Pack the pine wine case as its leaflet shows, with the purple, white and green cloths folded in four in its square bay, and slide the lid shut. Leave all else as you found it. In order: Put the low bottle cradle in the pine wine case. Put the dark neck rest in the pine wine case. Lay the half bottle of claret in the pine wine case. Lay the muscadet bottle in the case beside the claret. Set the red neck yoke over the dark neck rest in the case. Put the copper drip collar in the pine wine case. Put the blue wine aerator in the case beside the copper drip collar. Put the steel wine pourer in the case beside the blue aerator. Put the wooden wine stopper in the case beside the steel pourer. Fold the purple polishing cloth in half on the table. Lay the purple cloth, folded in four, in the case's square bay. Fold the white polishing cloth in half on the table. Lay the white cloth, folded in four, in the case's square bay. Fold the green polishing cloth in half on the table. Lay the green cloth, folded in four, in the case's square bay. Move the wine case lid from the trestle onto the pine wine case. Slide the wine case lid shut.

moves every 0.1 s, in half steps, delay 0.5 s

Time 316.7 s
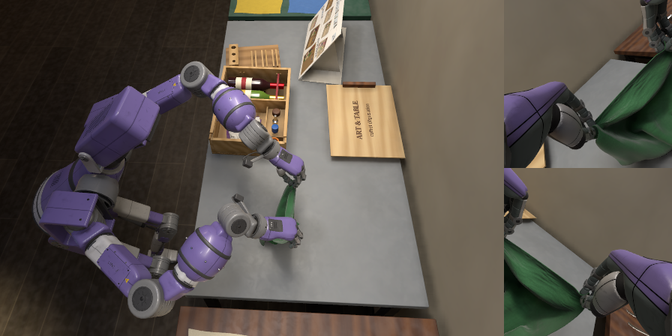C556 R512753359523597501597477504000t517544622i522556625m504554624r488551622e422741313 L517755409512599496407512534000t516456622i521443625m504445625r487448622e443710479

L501498502
hold
hold
hold
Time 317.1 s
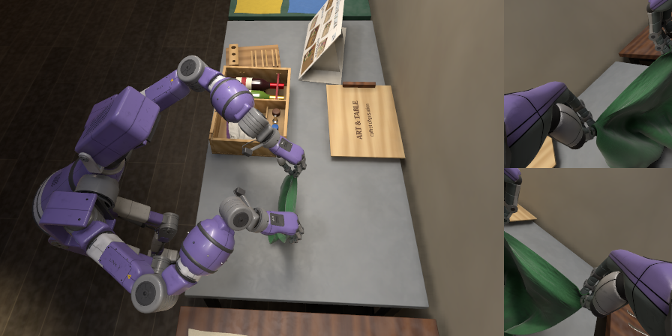C556 R512751360521598501598479504000t517544622i522556625m504554624r488551622e424739315 L517751412512599495407513534000t515455622i522443625m504448624r487448622e441708481

hold
hold
hold
hold
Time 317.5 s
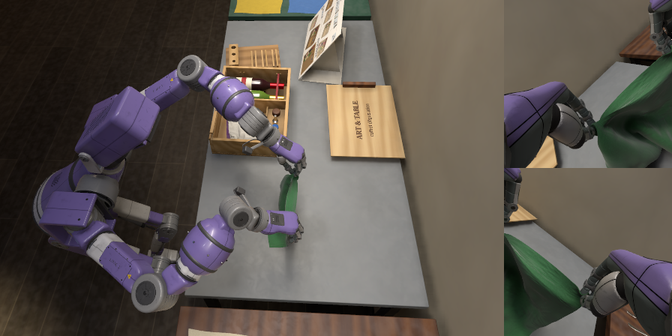C556 R512751360521598501598479504000t517544622i522556625m504554625r488551622e424739315 L517751412512599495407513534000t515454622i522442625m504448624r487448622e441708481

hold
hold
hold
R501492502 L499494503501500497500
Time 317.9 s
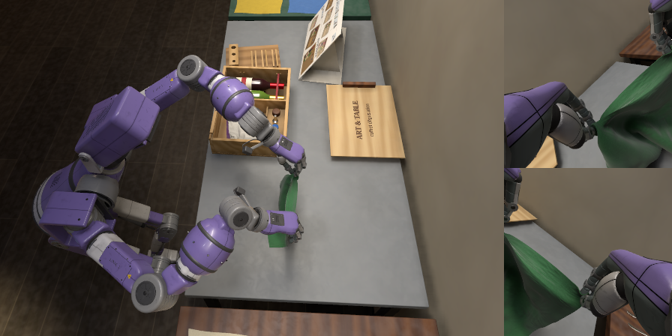C556 R512751360521598501598479504000t517544622i522556625m504554625r488551622e424739315 L517751412512599495407513534000t515454622i522442625m504448624r487448622e441708481

R503486501500502500500 L502486506
R504476502 L506478508499500498500
R505470504499502498500 L506470508498500497500e501508509
R506462506 L505462511499500496500
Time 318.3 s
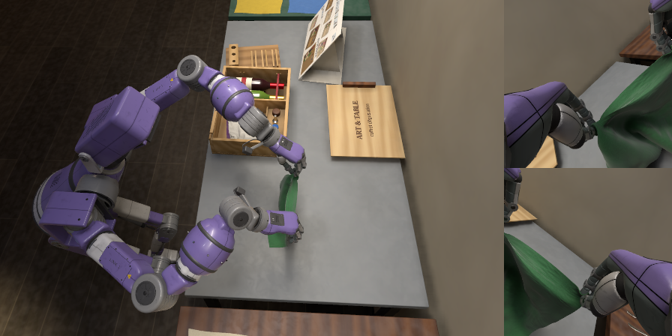C556 R512751360521598501598479504000t517544622i522556625m504554625r488551622e424739315 L517751412513599495407513534000t515454622i522442625m504448624r487448622e441708481

R506454506499502498500 L507456514499500496500
R506450506501502497500e508468516 L507450514498500494500e497498507
R507450507501502497500e507466517 L508450516498500494500m500502499e500504507
R507452507 L508454516499500496500
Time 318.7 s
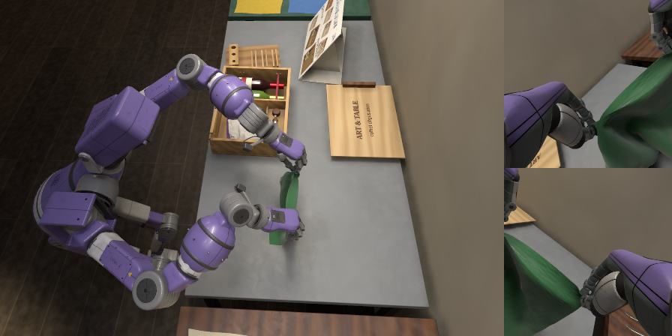C556 R513747361521598501598479503000t517544622i522556625m504554625r488551622e425737317 L518746413515599494407516534000t515454622i522442625m504448624r487448622e441708483

R508452504499502498500 L508454516499500496500
R507456503 L506458513498500494500r500501500
R506464501499502498500 L505464511
R504474502 L507474510e500504500
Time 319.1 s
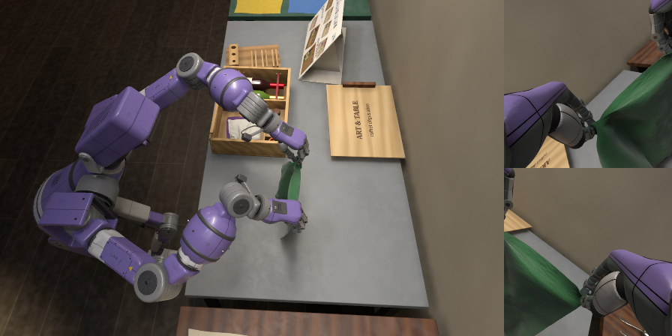C556 R514735363523597501597477502000t517544622i522556625m504554625r488551622e427731320 L520735416519598493408520533000t515454622i522442625m504448623r487448622e440708484

R503482501499502498500 L506482508499500498500e506510501
hold
R501498497
hold
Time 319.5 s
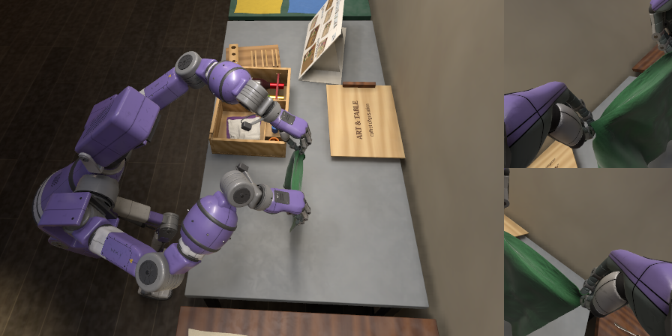C556 R516727364524597500597476501000t517544622i522556625m504554625r488551622e429726325 L521726418522597492409523533000t515453621i522442625m504448623r487449622e439706484

hold
hold
hold
hold
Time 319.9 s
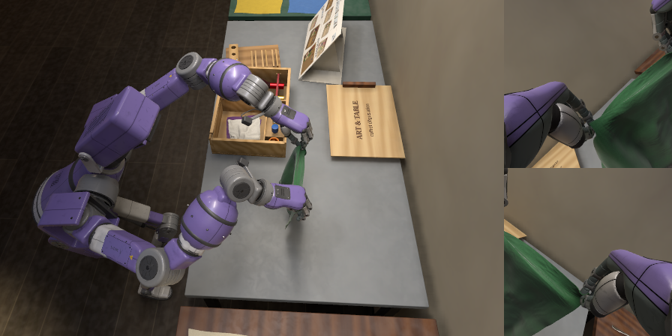C556 R516725365524597500597476501000t517544622i522556625m504554625r488551622e430724326 L522725419522597492409524533000t515453621i522442625m504448623r487449622e440707484

hold
hold
hold
hold
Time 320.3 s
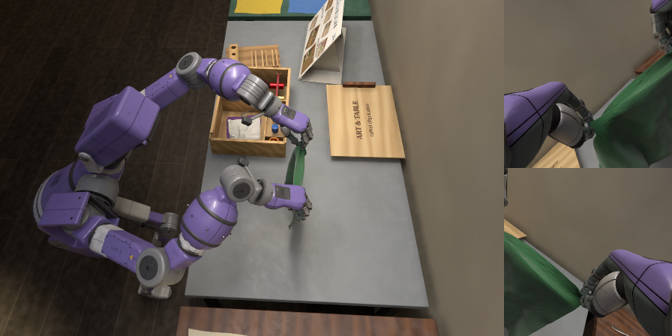C556 R516725365524597500597476501000t517544622i522556625m504554625r488551622e430724326 L522725419522597492409524533000t515453621i522442625m504448623r487449622e440707484

hold
hold
hold
hold
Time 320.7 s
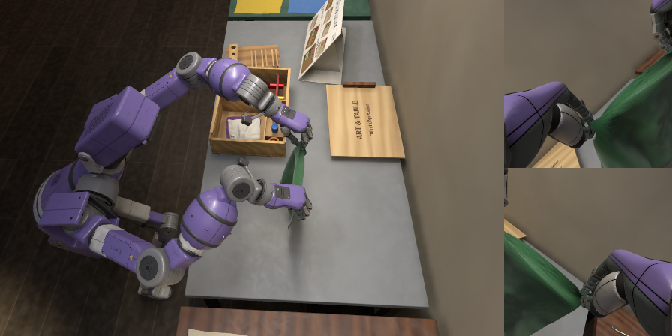C556 R516725365524597500597476501000t517544622i522556625m504554625r488551622e430724326 L522725419522597492409524533000t515453621i522442625m504448623r487449622e440707484

hold
hold
hold
R508502494502502499500 L508500502501498497500
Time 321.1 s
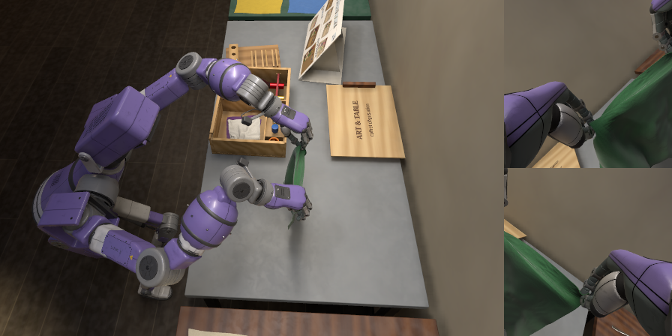C556 R516725365524597500597476501000t517544622i522556625m504554625r488551622e430724326 L522725419522597492409524533000t515453621i522442625m504448623r487449622e440707484

R518504495501502497500 L520502501
R530506494499500496500 L531508499499500496500
R539510493500500493500 L539510498498500494500
R549512494499500491500 L550510496496500491500
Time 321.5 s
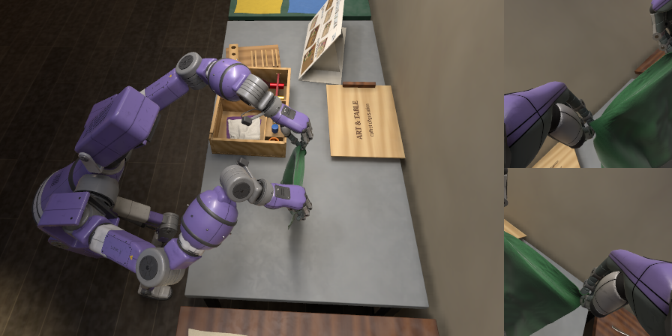C556 R516725365524597500597476501000t517544622i522556625m504554625r488551622e430724326 L522725419522597492409524533000t515453621i522442625m504448623r487449622e440707484

R552514492499502488500 L554514495496500491500
R540528495501500490500 L538530496497500492500
R519544497500500493500 L518544498497500492500
R494550499 L494550502e498516533
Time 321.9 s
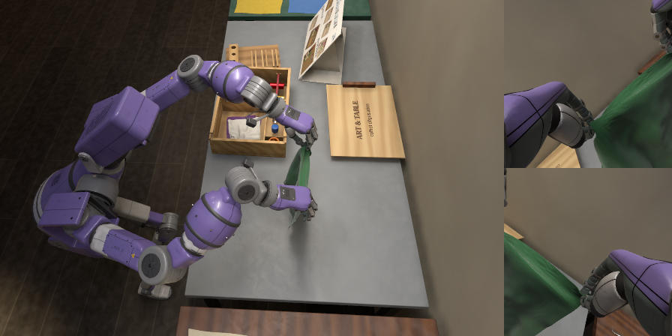C556 R522726364527596500596473500000t517544622i522556625m504554625r488551622e431725328 L528726418525596491409527533000t515453621i522443625m504448623r487449622e442709481

R476554499e483532461 L476554504e493510540
R465552502e480528458 L466550503501500502500
R461550502499500503500 L462550504502500503500
R459548503500500507500 L460548505502500503500
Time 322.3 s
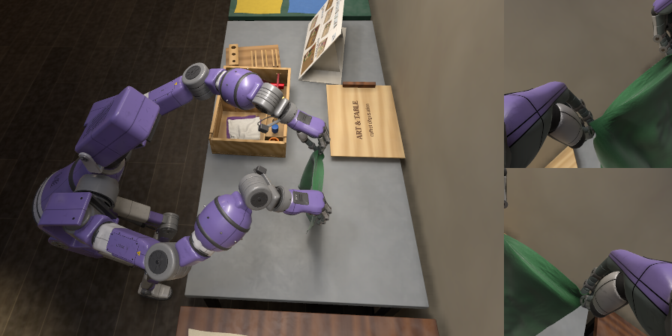C556 R530732363533594500594467500000t517544622i522556625m504554625r488551622e433729330 L536732417531594489411533532000t515453621i522443625m504448623r487449622e445714478

R456548503500500507500 L457548507502500506500
R456544503500500507500 L456546505503500508500
R455546504500500507500 L453546505503500508500
R455544504500500507500 L456544505503500508500e489506527
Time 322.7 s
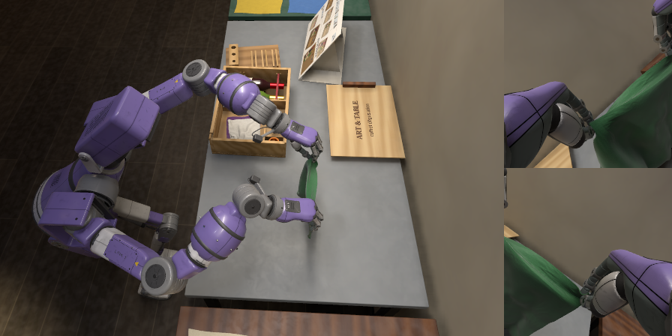C556 R524743364534594500594466500000t517544622i522556625m504554625r488551622e429736322 L529743418531594489411533532000t515453621i522443625m504448623r487449622e443716487

R455546504501500509500 L454546507503500508500e489504524
R453544502501500509500 L456542505503500508500
R452542503498500508500 L453542505503500508500
R450540504498500508500e478508478 L448540505503500508500
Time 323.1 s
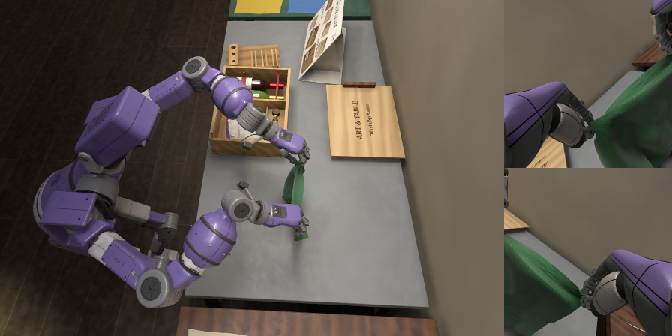C556 R514752365529596500596471500000t517544622i522556625m504554625r488551622e425741316 L520752419527596490410529533000t515453621i522443625m504448623r487449622e441719493

R449536503499502510500 L448536505503500508500
R447532504501502509500 L447532507503500508500
R446528505501500509500 L444528506504500509500
R443522504499500510500 L444524506504500509500e488496518
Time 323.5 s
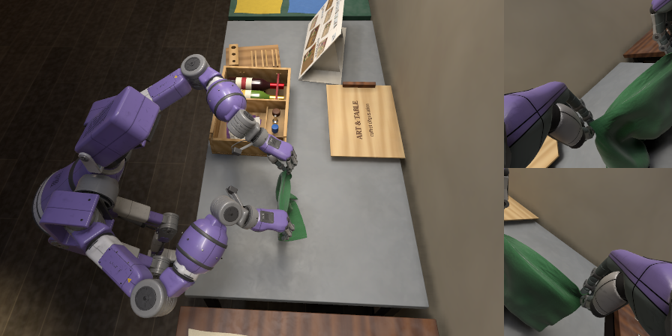C556 R504762366524597500597476501000t517544622i522556625m504554625r488551622e421745312 L510762420522597492409523533000t515453621i522443625m504448623r487449622e439720498

R438522505501500512500 L441520505504500509500
R438520505501500512500 L441518508504500509500
R443516504499500510500 L442516507502500511500
R449514503498500508500e485494488 L448516505503500508500
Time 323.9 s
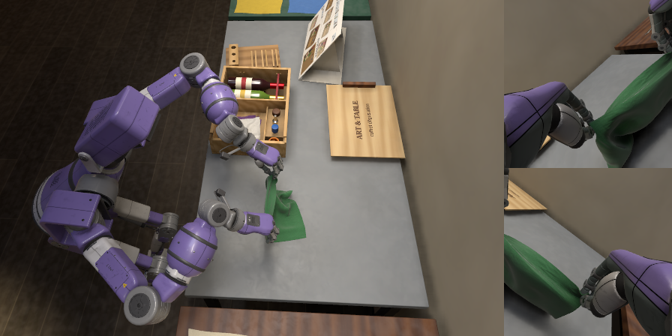C556 R491769368518598500598482500000t517544622i522556625m504554625r488551622e417747308 L496769421516599494407517533000t515453621i522443625m504448623r487449622e437722502

R456512503500500507500 L456514505503500508500
R468510502500500507500 L466510503
R477508501 L478508503501500504500
R487504499 L489504502
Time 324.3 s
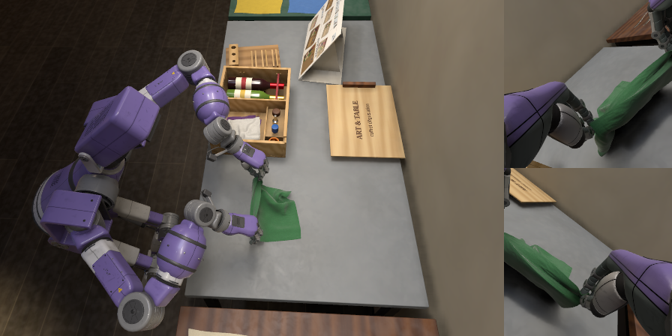C556 R480773369512599500599488500000t517544622i522556625m504554625r488551622e413748305 L485772422511599496407511534000t515453621i522443625m504448623r487449622e435722505

hold
L498500501
hold
R500500500
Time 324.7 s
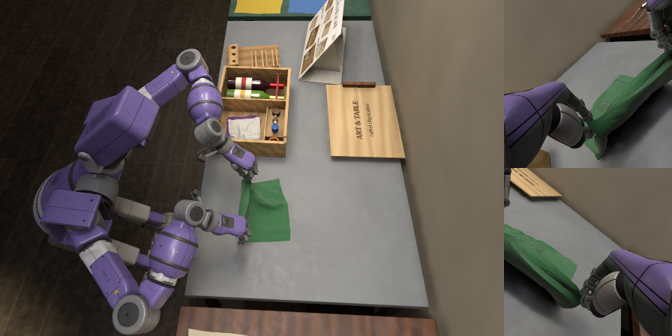C556 R472775369508600500600492500000t517544622i522556625m504554625r488551622e411748303 L478775423507600497406507534000t515453621i522443625m504448623r487449622e434722507

hold
R507500503499500503500 L502502503501502502500
R513500506501500504500 L506502506502504503500
R522500507499502506500 L513502508502504503500
R530498509500502507500 L517502511502504503500
R537498512499502510500 L521508513502506506500
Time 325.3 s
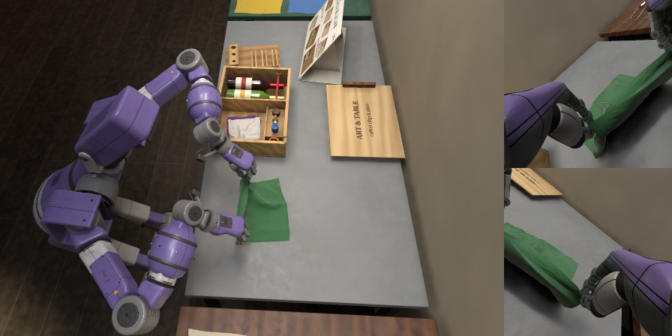C556 R472775369507600500600493500000t517544622i522556625m504554625r488551622e411748303 L477775423507600497406507534000t515453621i522443625m504448623r487449622e434722507

R543498510501502512500 L525512512502508506500e498500501
R545502511501502512500 L529514512503508505500
R544506509499502510500 L528514510503506505500
R544512509499504510500e527494530 L528518510503506505500
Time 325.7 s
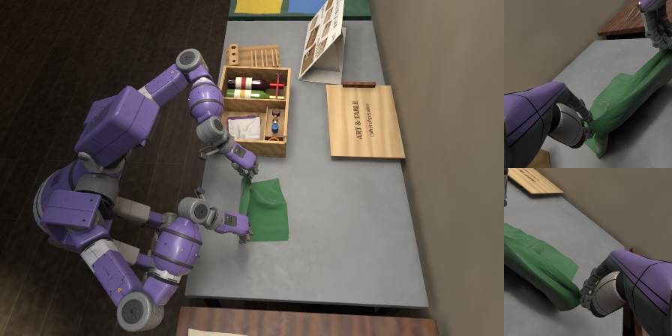C556 R476775371503600500600497499000t517544622i522556625m504554625r488551622e415747306 L480775425504600499407505536000t515453621i522443625m504448623r487449622e434722508

R543516510501504509500e523496528 L528518510502506506500
R542518508501504509500 L527518511501506504500
R542522508501504509500 L527520511502508503500
R542524508500504507500 L527522508503508505500
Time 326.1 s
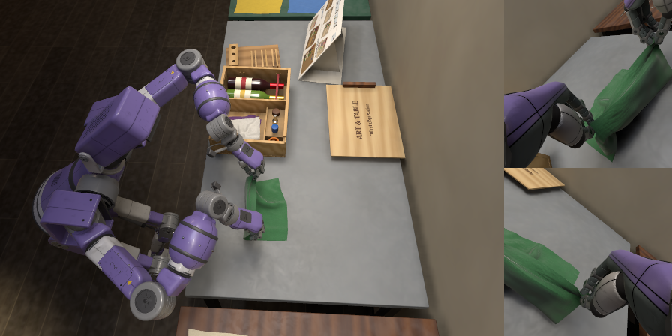C556 R485775374494600500600506498000t517544622i522556625m504554625r488551622e423747313 L485778427500600500409500541000t515453621i522443625m504448623r487449622e434723507

R540524507498504508500 L526522507503506505500
R539526505499504510500 L524524508502506503500
R538528506501504509500 L524524508502506503500
R535532506500504507500 L523526506502506503500
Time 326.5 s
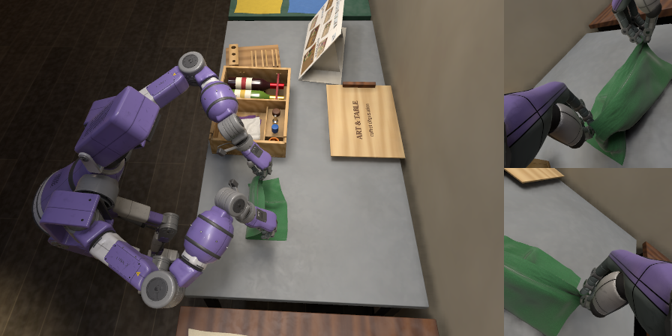C556 R495779376486599501599514495000t517544622i522556625m504554625r488551622e428747320 L492782430496600502411495546000t515453621i522442625m504448623r487449622e435725506

R534534504500504507500 L522524504502508503500
R528530503500502507500 L518522505
R524524503500502507500 L516518506501504502500
R518518502 L512514504501504502500
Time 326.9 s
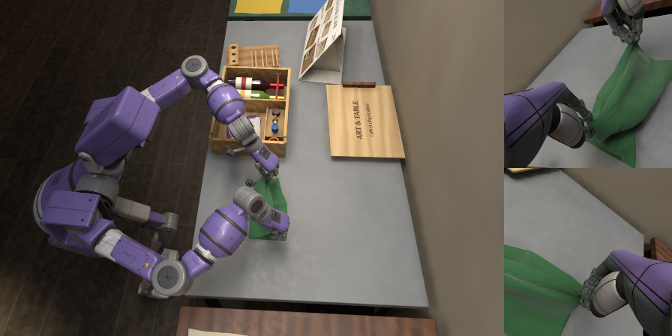C556 R503785378479598502597521492000t517544622i522556625m504554625r488551622e433748329 L497787431493600504414492550000t515453621i522442625m504448623r487449622e438728504

R512514499501502502500 L508510502
R508508497 L503506501
hold
hold
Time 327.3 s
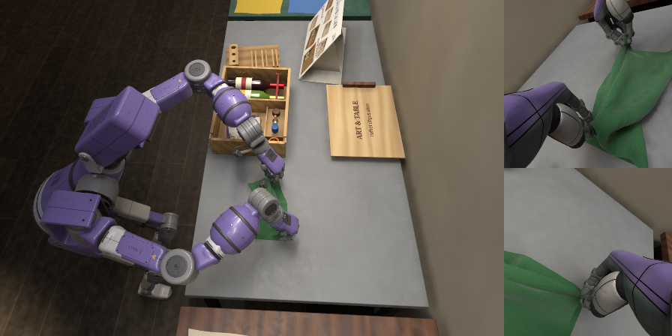C556 R508790379473596503596527491000t517544622i522556625m504554625r488551622e437749336 L501791432492600505416490553000t515453621i522442625m504448623r487449622e439731502

hold
R502508499 L503508501
R503514498 L504514502
R503516498 L503516501
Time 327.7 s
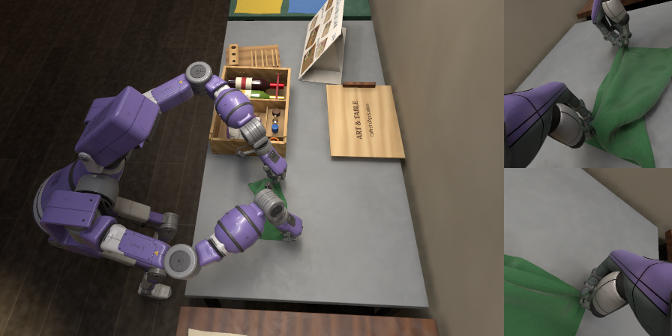C556 R510792379473596503596528490000t517544622i522556625m504554625r488551622e437750338 L502792432491599505416490553000t515453621i522442625m504448623r487449622e440732501

R503512498 L503514501
R502508499
hold
L498502501500502500500
hold
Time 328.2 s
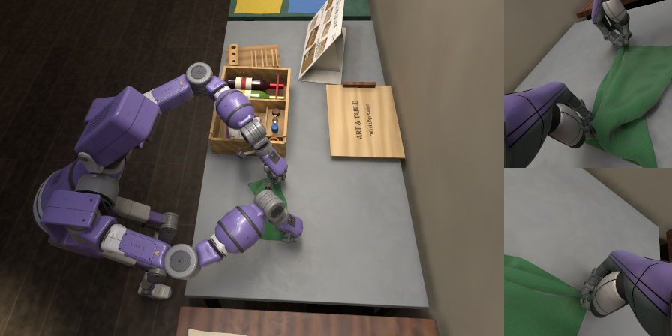C556 R510794379473596503596528490000t517544622i522556625m504554625r488551622e437751339 L503794432491599505416490553000t515453621i522442625m504448623r487449622e440733501

hold
hold
Rt500508497i499492497m500498498r500502500 Lt502494497i498509497m500499500r500497500
Rt499497501i499500499m500503500r500508500 Lt501506501i499502499m500494501r500492500
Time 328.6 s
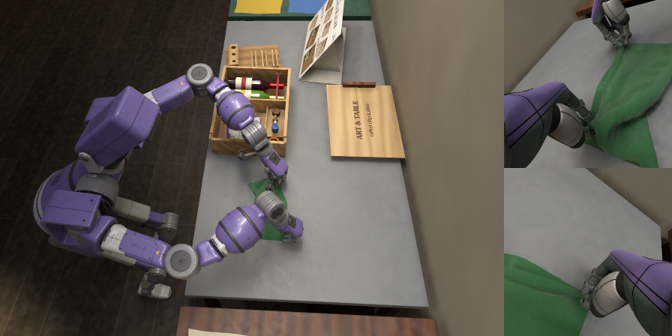C556 R511795379473596503596528490000t517544622i522556625m504554625r488551622e437751339 L503795432491599506416490554000t515453621i522442625m504448623r487449622e441733501

Rt498489502i499505500m500507500r500509500 Lt500514503i499497500m500491502r500490500
Rt499487502i499505500m500507501r500509500 L500500500t501515503i500496500r500491500
Rt499489502i500505501 Lt500511502r500495500
Rt500495500 Lt500504501
Rt500499500
Rt500499500i500502500m500502500r500502500 Lt500502500i500498500m500497500r500498500
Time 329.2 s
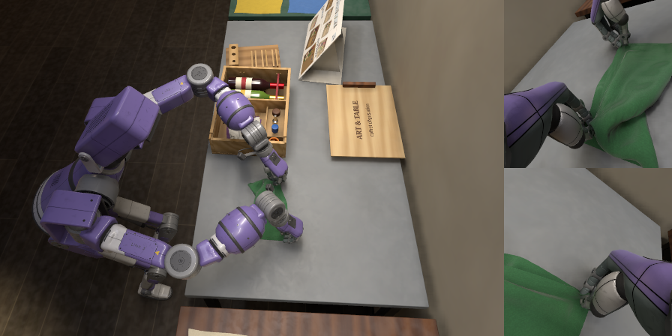C556 R511795379473596503596527490001t516541623i521557625m504557625r488557622e437751339 L503795432491599506416490554000t515458622i521443625m504443624r487442622e440733501

Rt500495500i500505500m500506500r500506500 Lt500505500i500495500m500494500r500495500
Li500495500r500495500
hold
hold
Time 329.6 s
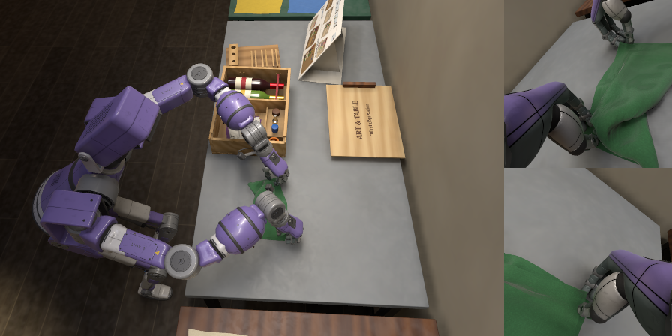C556 R511795379473596503596527490016t515531624i521562626m504562625r488562622e437751339 L503795432491599506417490554015t515468625i521438625m504439625r487438622e441733501

hold
Rt500498501i500502500m500502500r500502500 Lt500502500i500498500m500498500r500498500
R500498500 L500498500
R500496500t500498500 L500496500t500502500
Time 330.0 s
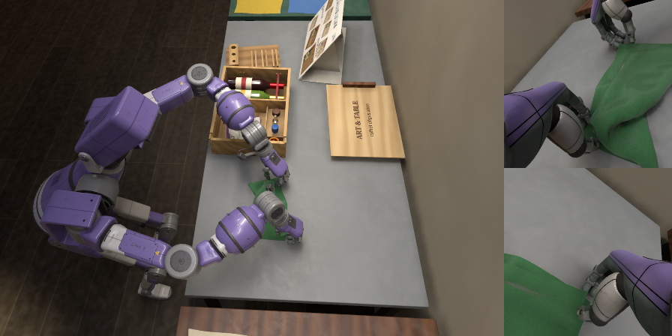C556 R511795379473596503596527490026t515527624i521567626m504567625r488568622e437751339 L503795432491599506417490554025t515473625i521433625m504433625r487432622e440733501

R500490500 L500490500
R500486500 L500486500e501486497
R500482500 L500482500
R500476500e503480501 L500476500
R500464500 L500464500
R500456500 L500458500
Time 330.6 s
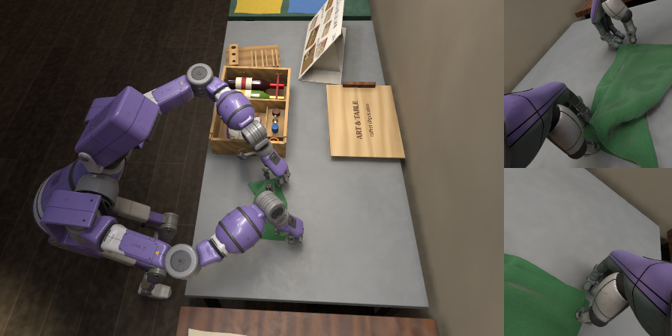C556 R511794379473596503596527490030t515524624i521569626m504569626r488570622e437751339 L503794432491599506417490554029t515475625i521431625m504431626r487430622e440733501

R500456500 L500454500
R500458500 L500458500
R500474500 L501474502
L500490500
